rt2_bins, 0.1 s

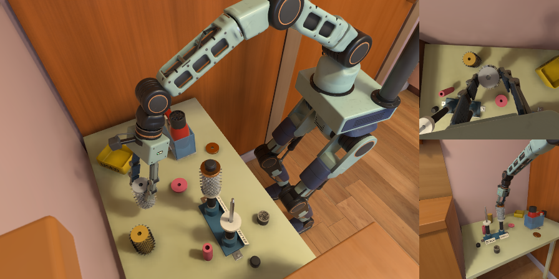R 741 158 936, 31 16 -94, 46 -89 0, 56. Camera 687 610 1606, -20 -62 -76, -94 33 -2

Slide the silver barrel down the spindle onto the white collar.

0 120 139 140 128 128 119 168
